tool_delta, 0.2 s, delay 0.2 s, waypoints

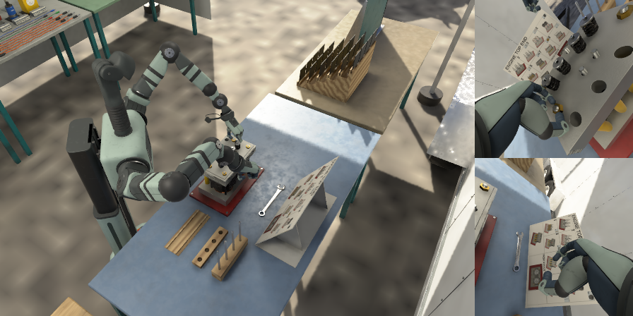R 29 1147 945, -1 100 0, 95 1 30, 15, tips 14 20 91, 15 58 92, 6 37 62, -9 33 55. L -29 1233 1237, 0 100 0, -74 0 67, 12, tips 15 -21 90, 15 -54 91, 6 -37 54, -8 -34 49. Base. Camera 1428, -1 74 68, 100 1 0

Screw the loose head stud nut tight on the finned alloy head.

R500499500500500500501t500500500i500500500m500500500r500500499 L501502500499501410500t499500500i500500500m500500500r500500500 B500500500
